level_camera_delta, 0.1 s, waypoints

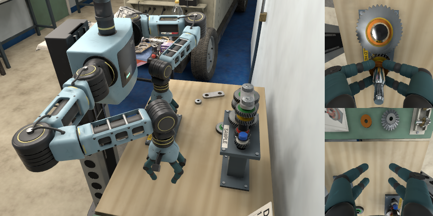R -22 661 556, 0 100 0, -97 0 24, 43, tips 19 -30 131, 19 29 131, -19 30 131, -19 -30 131. L -33 724 913, -1 100 0, 97 1 -24, 12, tips 19 14 109, 19 -14 108, -19 -16 109, -19 15 109. Base. Camera 828, -3 60 80, 100 5 0

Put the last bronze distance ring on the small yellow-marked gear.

R499500500500500500500t500500500i500499500m500500500r500500500 L499497500500501500504t500504500i500497500m500497500r500504500 B500499500
